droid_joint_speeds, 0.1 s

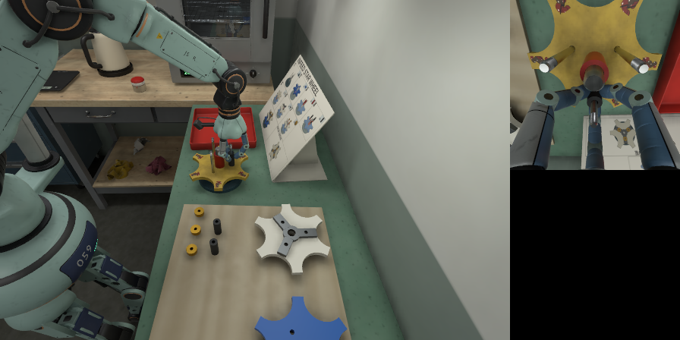R joints -29 35 90 -3 51 -32, 477 270 96, 0 0 -100, 45 89 0, 14, tips 0 -16 146, 13 8 145, -13 7 145. Torso joints 315. Base. Camera 539 -347 631, 2 72 -70, 100 0 3

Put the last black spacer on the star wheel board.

[0.00, -0.07, -0.03, 0.00, 0.09, 0.00, 1.00, 0.000, -0.009, 0.009, 0.014, 0.005, 0.008, -0.014, 0.004, 0.009, 0.000, 0.000, 0.000, 0.00]
